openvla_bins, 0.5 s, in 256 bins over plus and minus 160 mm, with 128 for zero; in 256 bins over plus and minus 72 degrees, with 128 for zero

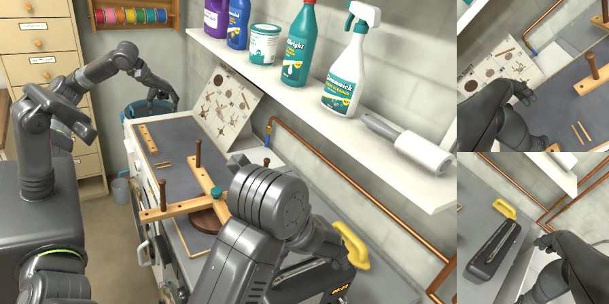R 115 185 505, -8 82 57, 89 -19 41, 96, tips 15 -12 123, 21 106 124, 4 106 125, -13 107 122, -28 104 102. L -237 -152 1095, -8 82 57, -90 18 -40, 60, tips 15 -9 125, 24 -84 125, 6 -84 125, -10 -40 66, -21 -39 60. Base. Camera 762, 8 -82 -57

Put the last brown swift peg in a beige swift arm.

done
